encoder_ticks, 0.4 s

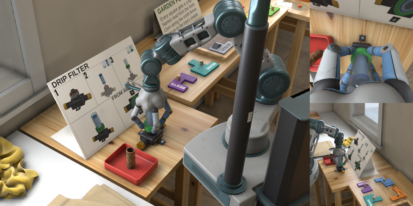R joints 63 -121 29 102 0 49 164, 349 186 72, 0 0 -100, -29 -96 0, 51, tips 0 -35 156, 35 0 157, 0 35 157, -35 0 157. Torso joints 590. Base. Camera -688 839 1099, 67 -43 -61, -54 -84 0
2769,674,2376,3210,2050,2607,3914,51,0,-35,156,35,0,157,0,35,157,-35,0,157,590,0,0,2048

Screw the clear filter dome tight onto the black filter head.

2771,675,2374,3211,2045,2605,3913,49,0,-37,156,36,0,157,0,35,157,-36,0,157,591,0,0,2048
